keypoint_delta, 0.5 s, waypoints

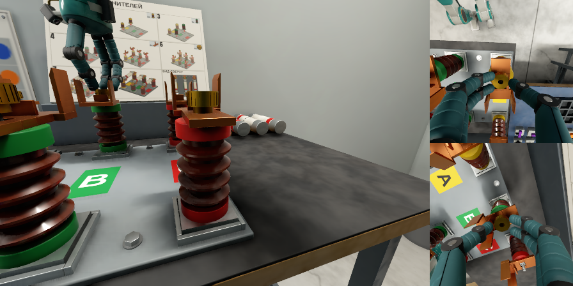R -225 -17 353, 1 100 1, 5 -1 100, 27, tips 0 -22 145, 12 21 146, -12 22 147. L -289 -11 72, 0 100 -1, -96 -1 -28, 22, tips 0 20 146, 12 -19 147, -12 -19 147. Base. Camera 141, 0 29 96, 100 0 0

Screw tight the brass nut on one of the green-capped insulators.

R501505501516500525485501473t500507499i500494500m500492499 L501501500516500511483499490t500489496i500507498m500506498 B500500500
